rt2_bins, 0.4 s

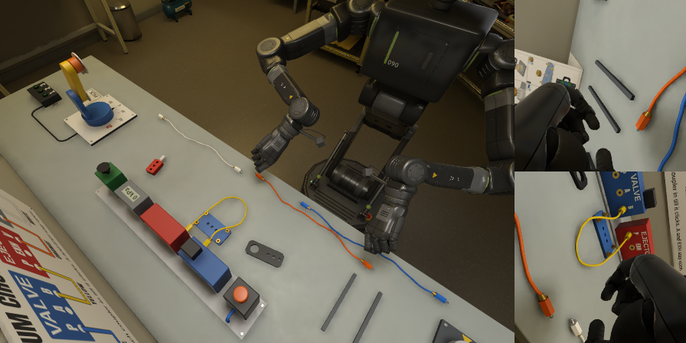R 566 -216 93, 11 -53 -84, 98 21 -1, 13, tips 17 27 106, 18 67 107, 6 44 73, -10 40 65, -22 39 60. L 582 225 93, 12 53 -84, -97 24 1, 13, tips 17 -27 106, 17 -66 107, 6 -43 74, -10 -40 65, -22 -39 59. Base. Camera 974 115 796, -43 -37 -82, -63 77 -1

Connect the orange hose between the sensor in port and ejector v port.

0 130 127 95 92 125 87 226 128 127 128 128 127 128 128 128 128 128 128 129 128 128 128 145 128 93 165 124 147 220 128 128 128 128 127 129 128 128 128 128 128 129 128 128 128 128 128 128
